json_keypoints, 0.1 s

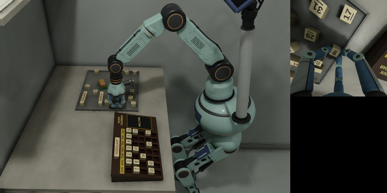R 490 28 35, 0 0 -100, 9 100 0, 19, tips 0 -30 148, 9 6 148, -9 6 148. Base. Camera 443 1186 960, -7 -80 -60, -100 7 2
{"arm": {"points": [489.8, 28.4, 154.7, 488.4, 8.9, 34.7, 491.8, 47.6, 34.6], "thumb": [0.0, -29.5, 148.3], "index": [9.4, 6.4, 148.0], "middle": [-9.5, 6.3, 147.8]}, "base": [0.0, 0.0, 0.000]}

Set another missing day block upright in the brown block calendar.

{"arm": {"points": [489.6, 28.9, 171.5, 489.0, 16.9, 51.5, 491.1, 40.6, 51.5], "thumb": [0.0, -21.0, 145.8], "index": [7.7, 1.2, 146.3], "middle": [-7.7, 1.2, 146.1]}, "base": [-0.1, 0.2, 0.000]}
